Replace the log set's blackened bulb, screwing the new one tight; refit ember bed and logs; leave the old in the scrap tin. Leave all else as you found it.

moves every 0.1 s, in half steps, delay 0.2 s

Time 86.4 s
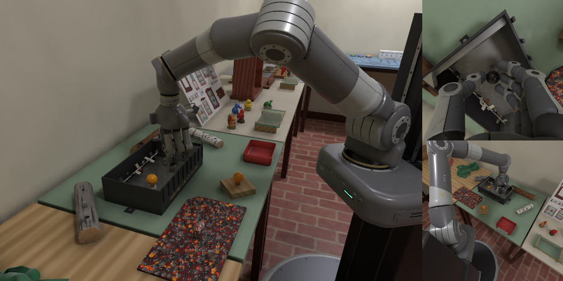C524 R472614470500600500558500419026t500475677i530517678m500524679r470517678e536511401

R501500498500402500500
R501500498501398498500
R502500501501396498500
R502500501500394500500
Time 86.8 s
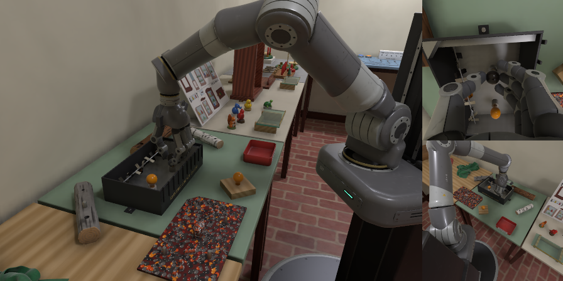C524 R472614470499600500594500465026t500475677i530517678m500524679r470517678e539504408

R502500501498394499500
R502502501498396499500
R502502501500396500500
R502500501500396500500
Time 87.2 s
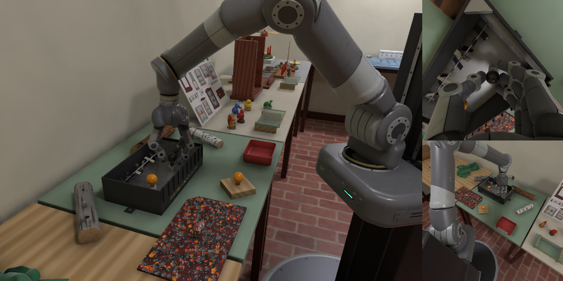C524 R472614470500600500590500544026t500475677i530517678m500524679r470517678e542498417

R502500501501396498500
R502502501501396498500
R502502501500396500500
R501500503500396500500
